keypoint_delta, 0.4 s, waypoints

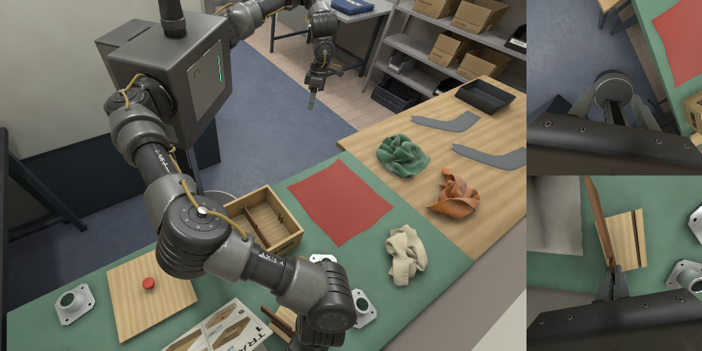R 119 716 92, 1 100 1, 58 -1 81, 5. L 222 620 913, -5 98 -18, -24 -18 -95, 63. Base. Camera 1639, 3 77 64, 100 -4 0

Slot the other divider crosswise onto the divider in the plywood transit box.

R477463562563493481549493479 L510505471480441444460469359 B500500500
